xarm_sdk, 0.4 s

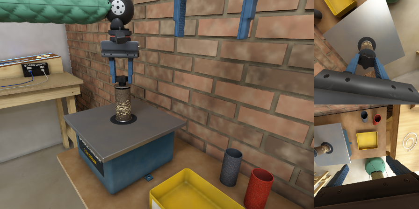R 721 61 467, 0 0 -100, 0 -100 0, 110. L 773 376 314, 0 0 -100, -64 77 0, 42. Base. Camera 406 -103 460, 70 61 -36, 67 -74 3
right.set_servo_cartesian([721.5, 61.1, 466.7, 179.9, 0.1, 0.0])
right.set_gripper_position(850)
left.set_servo_cartesian([773.3, 376.2, 314.2, -179.8, -0.1, -140.5])
left.set_gripper_position(328)
base.move(0.0, 0.0, 0.0)

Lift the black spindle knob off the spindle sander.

right.set_servo_cartesian([721.5, 61.0, 466.9, 179.9, 0.1, 0.0])
left.set_servo_cartesian([772.5, 376.2, 315.3, -179.8, -0.1, -88.5])
left.set_gripper_position(259)
base.move(-0.1, -0.1, 0.0)
